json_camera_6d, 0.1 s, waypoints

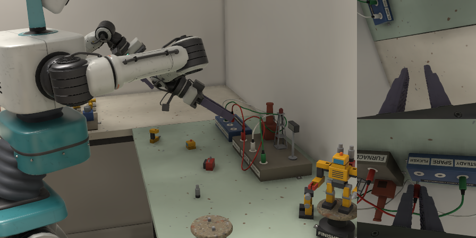R 166 -8 1481, 85 51 15, 2 -30 95, 12. L -88 -139 1683, 65 65 39, -74 65 16, 31. Base. Camera 1348, -5 -95 -31
{"right": {"position": [0.166, -0.008, 1.481], "rotation": [-0.525, 0.808, 0.267, 0.017, -0.303, 0.953], "gripper": 0.012}, "left": {"position": [-0.088, -0.139, 1.683], "rotation": [0.153, 0.396, -0.905, -0.743, 0.650, 0.159], "gripper": 0.031}, "base": [0.000, 0.000, 0.000]}

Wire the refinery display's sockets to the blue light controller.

{"right": {"position": [0.169, -0.001, 1.484], "rotation": [-0.525, 0.808, 0.267, 0.019, -0.302, 0.953], "gripper": 0.000}, "left": {"position": [-0.089, -0.139, 1.682], "rotation": [0.153, 0.396, -0.905, -0.743, 0.650, 0.159], "gripper": 0.031}, "base": [0.001, 0.000, 0.001]}
